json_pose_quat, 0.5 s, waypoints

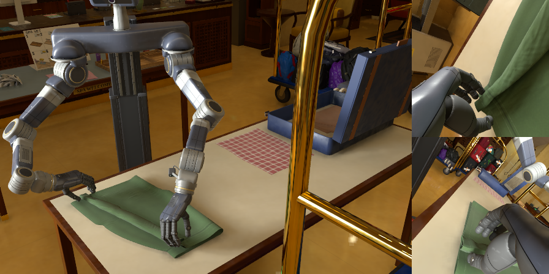R 380 -205 39, -19 40 -89, -38 81 45, 37, tips 15 20 124, 21 71 125, 4 72 125, -13 72 122, -29 75 110. L 713 89 41, 25 23 -94, -43 90 10, 39, tips 15 -20 124, 21 -74 125, 4 -75 125, -13 -72 122, -27 -75 109. Base. Camera 1728 -45 866, -88 19 -43, 22 97 -2
{"right": {"position": [0.380, -0.205, 0.039], "rotation": [0.051, 0.213, -0.950, -0.223], "gripper": 0.037, "thumb": [0.015, 0.020, 0.124], "index": [0.021, 0.071, 0.125], "middle": [0.004, 0.072, 0.125], "ring": [-0.013, 0.072, 0.122], "little": [-0.029, 0.075, 0.110]}, "left": {"position": [0.713, 0.089, 0.041], "rotation": [0.148, -0.208, 0.963, 0.086], "gripper": 0.039, "thumb": [0.015, -0.020, 0.124], "index": [0.021, -0.074, 0.125], "middle": [0.004, -0.075, 0.125], "ring": [-0.013, -0.072, 0.122], "little": [-0.027, -0.075, 0.109]}, "base": [0.000, 0.000, 0.000]}

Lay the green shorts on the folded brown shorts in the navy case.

{"right": {"position": [0.388, -0.223, 0.042], "rotation": [0.031, 0.213, -0.966, -0.139], "gripper": 0.040, "thumb": [0.015, 0.019, 0.124], "index": [0.021, 0.074, 0.125], "middle": [0.004, 0.074, 0.125], "ring": [-0.012, 0.075, 0.122], "little": [-0.028, 0.076, 0.110]}, "left": {"position": [0.721, 0.071, 0.042], "rotation": [0.188, -0.214, 0.958, 0.042], "gripper": 0.040, "thumb": [0.015, -0.019, 0.124], "index": [0.021, -0.075, 0.125], "middle": [0.004, -0.074, 0.125], "ring": [-0.012, -0.075, 0.122], "little": [-0.027, -0.076, 0.109]}}
